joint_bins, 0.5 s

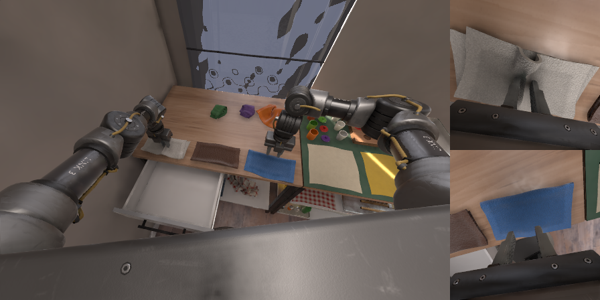R joints 69 38 -86 101 -84 -18 173, 478 -265 843, 0 0 -100, -37 -93 0, 37. L joints 70 2 -133 16 -53 31 105, 650 266 742, 0 0 -100, -30 -95 0, 20. Torso joints 784. Base. Head -6 57. Camera 120 -7 1466, 54 -5 -84, -10 -99 0

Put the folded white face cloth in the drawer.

128 128 128 128 128 128 128 87 128 128 126 128 129 129 129 92 128 128 128 128 128 128
